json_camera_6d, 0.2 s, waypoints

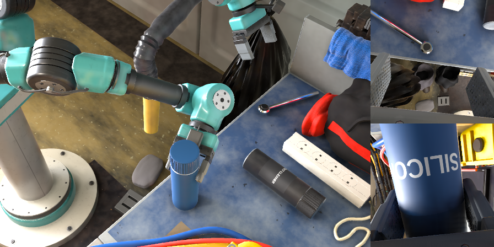R 0 114 969, -38 90 -21, 91 32 -25, 67. L 204 -214 1126, 41 83 37, -70 55 -46, 94. Camera 1762, 1 -63 -78
{"right": {"position": [0.000, 0.114, 0.969], "rotation": [0.160, 0.286, 0.945, 0.912, 0.324, -0.252], "gripper": 0.067}, "left": {"position": [0.204, -0.214, 1.126], "rotation": [0.589, 0.071, -0.805, -0.697, 0.549, -0.461], "gripper": 0.094}}

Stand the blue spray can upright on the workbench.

{"right": {"position": [0.000, 0.114, 0.969], "rotation": [0.160, 0.287, 0.944, 0.912, 0.324, -0.253], "gripper": 0.089}, "left": {"position": [0.204, -0.214, 1.126], "rotation": [0.589, 0.071, -0.805, -0.697, 0.549, -0.461], "gripper": 0.094}}
